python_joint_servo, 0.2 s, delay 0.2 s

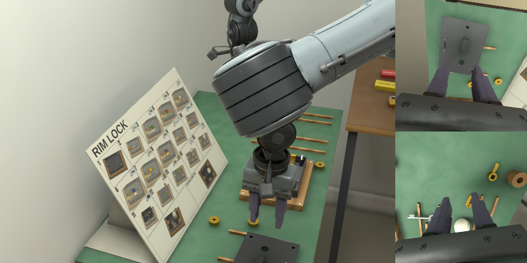R joints 78 48 -112 92 -60 -9 -64, 452 -308 88, -1 0 -100, 31 -95 0, 36. L joints 83 59 -124 133 -61 -29 63, 257 265 132, 0 0 -100, 100 -7 0, 40. Torso joints 593. Base. Camera 124 1078 826, 27 -81 -52, -95 -31 -2
right.servo_j([1.358, 0.834, -1.954, 1.609, -1.040, -0.160, -1.123])
right.gripper.move(0.036)
left.servo_j([1.442, 1.038, -2.157, 2.324, -1.061, -0.510, 1.099])
left.gripper.move(0.040)
torso.move(0.593)
base.move(0.000, 0.000, 0.000)

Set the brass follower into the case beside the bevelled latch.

right.servo_j([1.286, 0.848, -1.882, 1.362, -1.020, -0.077, -0.877])
left.servo_j([1.443, 1.039, -2.157, 2.325, -1.062, -0.510, 1.099])
